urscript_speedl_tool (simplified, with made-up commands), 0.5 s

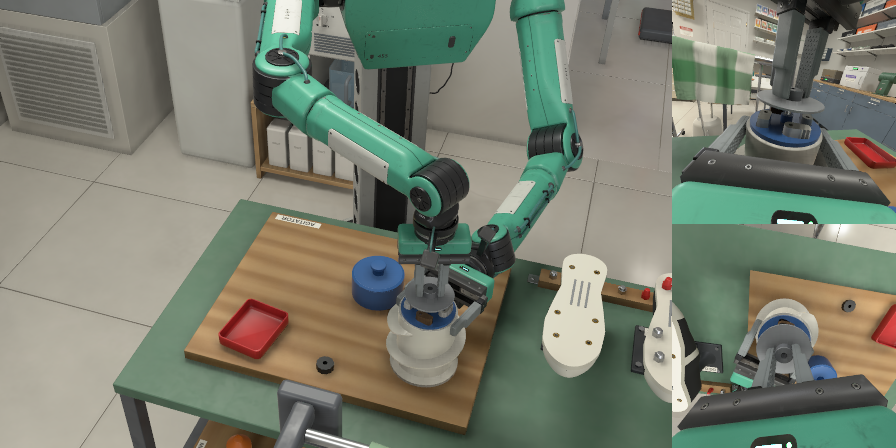R 149 981 1004, 1 100 0, -100 1 0, 24. L 151 1042 1006, -63 0 -77, -77 0 63, 99. Base. Camera 1184, 0 64 77, 100 1 0

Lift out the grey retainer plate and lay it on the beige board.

right: speedl(in_tool([-0.080, 0.139, -0.038, 0.00, 0.00, 0.00]), a=5)
right: rq_move(254)
left: speedl(in_tool([0.000, 0.001, 0.000, 0.00, 0.00, 0.00]), a=5)
left: rq_move(70)
set_base([0.000, 0.000, 0.000])
